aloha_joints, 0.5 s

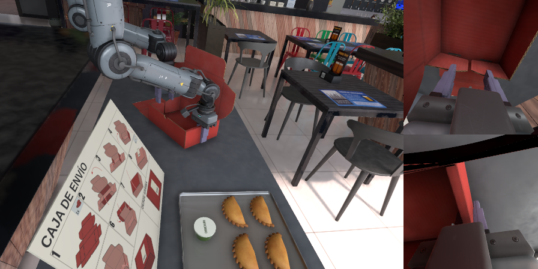R joints -1 -5 -6 72 17 -70 -19, 394 -186 22, 1 0 -100, 15 -99 0, 13. L joints 5 9 -32 82 -50 -77 0, 352 73 85, 1 0 -100, -99 -17 -1, 60. Torso joints 671. Base. Camera -93 -827 566, 51 67 -55, 84 -53 12
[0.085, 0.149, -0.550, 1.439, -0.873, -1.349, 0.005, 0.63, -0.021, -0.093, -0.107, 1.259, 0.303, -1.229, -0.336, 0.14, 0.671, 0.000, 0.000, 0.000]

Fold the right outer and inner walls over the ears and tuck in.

[0.089, 0.159, -0.571, 1.425, -0.854, -1.331, 0.004, 0.64, -0.013, -0.101, -0.079, 1.213, 0.280, -1.194, -0.339, 0.07, 0.670, 0.000, 0.000, 0.000]
